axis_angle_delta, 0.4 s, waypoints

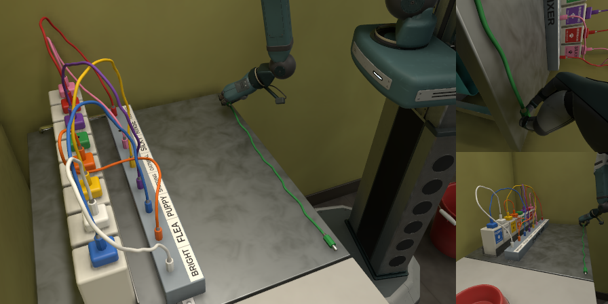R 450 -221 30, 16 -63 -76, 97 24 0, 3, tips 15 32 124, 16 58 126, 7 44 68. Base. Camera 636 862 726, -13 -76 -64, -99 16 1

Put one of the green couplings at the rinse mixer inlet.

position: 1.3 0.9 3.2; rotation: 0.78 -0.43 -0.46 6.0; gripper: 0.0; thumb: 0.1 1.3 -0.4; index: 0.2 -1.3 -0.4; middle: 0.0 0.1 -0.5
base: 0.0 0.0 0.0
